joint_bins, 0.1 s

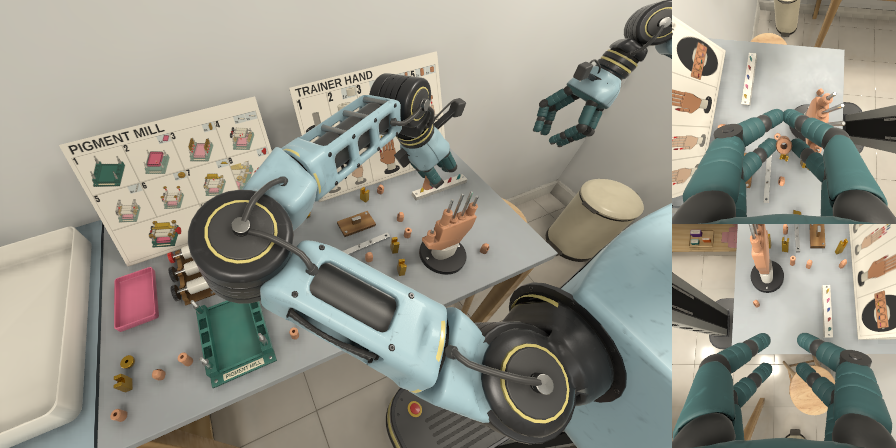R joints 88 79 -71 115 -59 87 -140, 404 -242 237, 1 50 -87, 100 -2 0, 26, tips 18 -21 131, 19 21 131, -19 21 131, -19 -21 131. L joints 113 47 -100 115 -62 61 -113, 422 37 229, 4 -52 -86, -100 -6 -1, 0, tips 19 6 131, 19 -7 131, -19 -15 132, -19 15 132. Torso joints 667. Base. Camera 60 401 676, 57 -23 -79, -41 -91 -3

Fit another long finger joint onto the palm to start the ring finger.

128 128 128 128 128 128 128 60 128 128 128 128 128 128 128 128 128 128 128 128 133 123 130 132 132 127 134 0 128 128 128 128 128 128 128 128 128 128 128 128 128 128 128 128
